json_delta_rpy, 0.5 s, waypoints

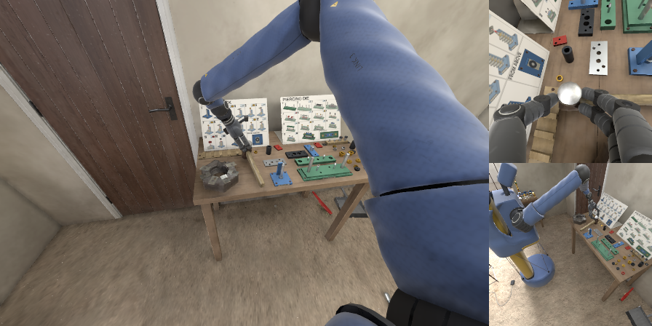R 880 -215 911, 17 -49 -86, -98 0 -19, 38, tips 0 -34 177, 15 27 178, -15 26 177. Base. Head -14 38. Camera 140 -24 1381, 76 -19 -62, -24 -97 0

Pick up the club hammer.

{"arm": {"position": {"x": -0.2, "y": -0.1, "z": 1.5}, "rotation": {"roll": 0.1, "pitch": 0.0, "yaw": 0.0}, "grip": 0.15, "thumb": {"thumb_x": 0.0, "thumb_y": 2.5, "thumb_z": -1.0}, "index": {"index_x": 0.0, "index_y": -3.7, "index_z": -0.8}, "middle": {"middle_x": 0.0, "middle_y": -2.1, "middle_z": -0.6}}}
